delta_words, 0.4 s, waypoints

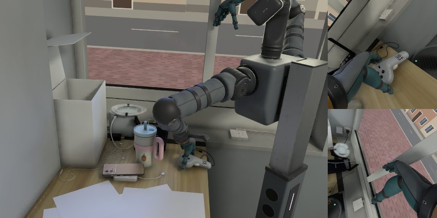R 281 155 1348, 0 100 0, -63 0 78, 96, tips 15 -12 123, 21 106 124, 4 106 125, -13 107 122, -28 104 102. L 133 684 1067, 0 100 0, -38 0 -93, 96, tips 15 10 124, 21 -104 125, 4 -104 125, -12 -104 122, -28 -103 103. Camera 712, 2 39 92, 100 -4 0

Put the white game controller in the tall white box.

R right 0 tipaway 0 L down 7 tipaway 0t500501499i500500500m500500500r500500500l500500501
